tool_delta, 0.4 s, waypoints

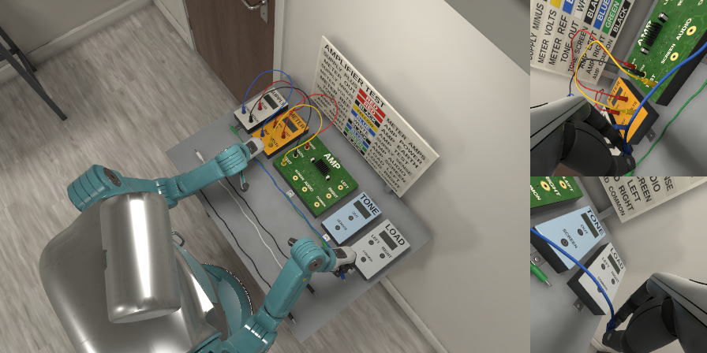R 218 1220 182, 14 92 -37, 89 5 46, 0, tips 15 36 124, 16 58 126, 7 45 64. L -60 1221 556, -29 92 27, -76 -5 -65, 1, tips 15 -35 124, 16 -57 126, 7 -45 64. Base. Camera 1348, 0 93 36, 100 0 0

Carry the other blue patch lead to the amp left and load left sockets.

R495550471510530510501t501508498i501491497m500500500 L515472463491530495499t501494498i501507498m500500500 B500500500
